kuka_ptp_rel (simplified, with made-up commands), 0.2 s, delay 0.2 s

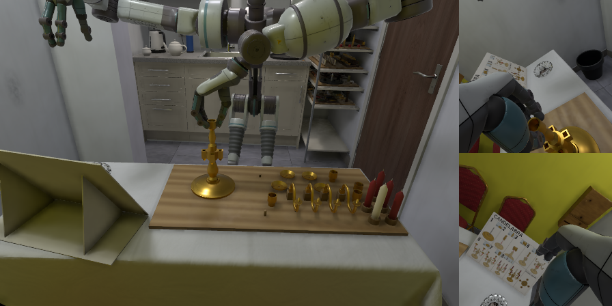R joints 33 97 15 113 89 -73 26, 604 -509 487, 0 0 -100, 100 0 0, 119, tips 21 -14 152, 30 130 154, 6 130 155. L joints 132 32 -112 112 101 -36 -6, 621 -81 257, 2 0 -100, -18 98 0, 16, tips 21 -40 153, 35 -77 155, 9 -77 154. Torso joints 451. Base. Camera 1419 96 565, -88 -14 -46, -16 99 1

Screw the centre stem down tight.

R: PTP_REL {A1 -0.41, A2 0.42, A3 0.06, A4 -0.06, A5 0.19, A6 0.42, A7 0.09}
L: PTP_REL {A1 -4.71, A2 -2.32, A3 5.60, A4 -5.98, A5 7.22, A6 -11.38, A7 -20.24}
L: GRIP(1.6)
